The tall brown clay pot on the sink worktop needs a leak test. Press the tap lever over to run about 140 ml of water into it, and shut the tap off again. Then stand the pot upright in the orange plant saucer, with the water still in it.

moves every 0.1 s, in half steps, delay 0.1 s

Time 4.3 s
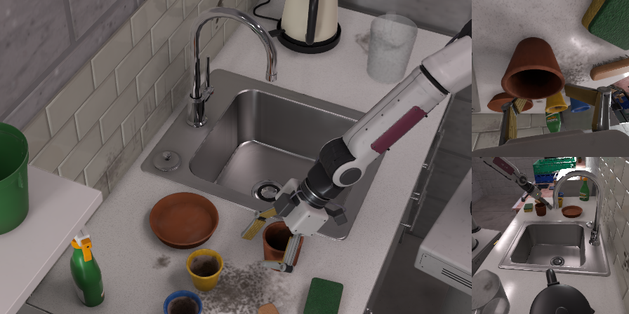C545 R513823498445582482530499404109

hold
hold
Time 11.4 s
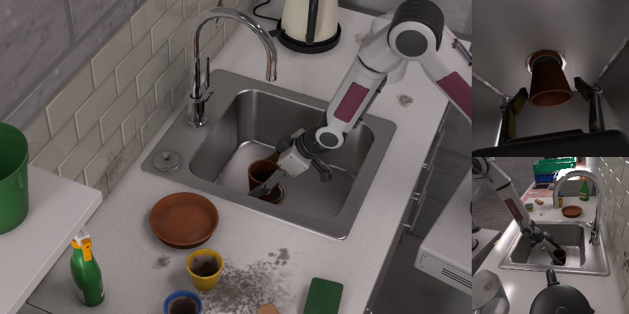C545 R519866593445581519467500405110

hold
R504484499
R509466497500500497500
R517434495
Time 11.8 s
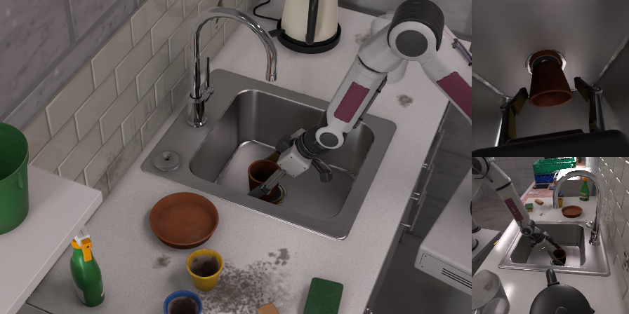C545 R519866593445581519467500405110

R526406498
R536386510502502496500
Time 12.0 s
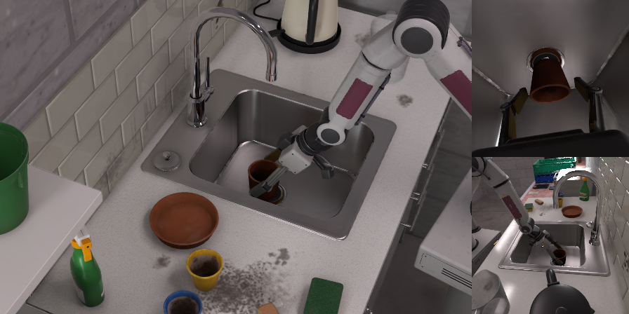C545 R520862592446582519467500405110

R544378527503504494500
R548380551503506492500
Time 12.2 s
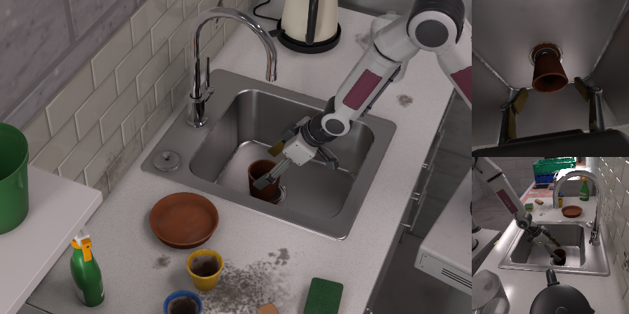C545 R523853592446582519467501405110

R550386568502508493500
R539392579499508493500
